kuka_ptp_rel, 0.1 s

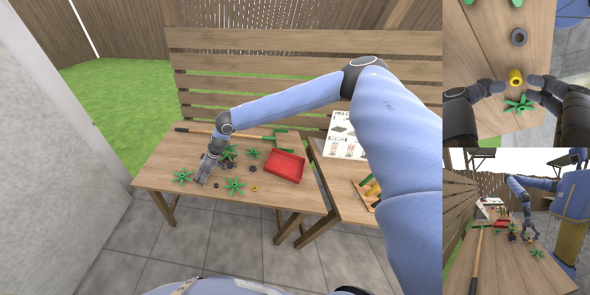R joints 98 21 -114 117 -48 -2 26, 603 107 34, -3 33 -94, -91 37 16, 33, tips 0 -29 158, 15 27 160, -15 27 160. Torso joints 630. Base. Head 1 43. Camera 140 -2 691, 73 2 -69, 2 -100 0

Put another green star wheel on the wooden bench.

PTP_REL {A1 2.16, A2 -0.04, A3 0.53, A4 0.30, A5 -0.30, A6 2.01, A7 1.13}
GRIP(38.4)
SET_torso({t1 -4.9})
